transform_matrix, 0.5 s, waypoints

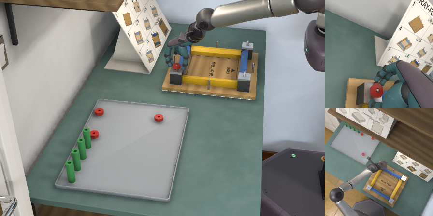R 615 146 893, -1 0 -100, 87 -50 -1, 39, tips 15 20 124, 24 73 125, 7 73 125, -10 41 64, -22 40 58. Base. Camera 414 1660 1755, 14 -81 -57, -99 -17 0
matrix: 0.497 0.868 -0.012 0.615 0.868 -0.497 0.003 0.146 -0.003 -0.012 -1.000 0.893; gripper: 0.039; thumb: 0.015 0.020 0.124; index: 0.024 0.073 0.125; middle: 0.007 0.073 0.125; ring: -0.010 0.041 0.064; little: -0.022 0.040 0.058
base: 0.000 0.000 0.000

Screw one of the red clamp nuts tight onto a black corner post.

matrix: -0.071 0.997 -0.009 0.614 0.997 0.071 -0.004 0.144 -0.004 -0.009 -1.000 0.892; gripper: 0.038; middle: 0.006 0.074 0.125; ring: -0.010 0.040 0.065; little: -0.021 0.040 0.059
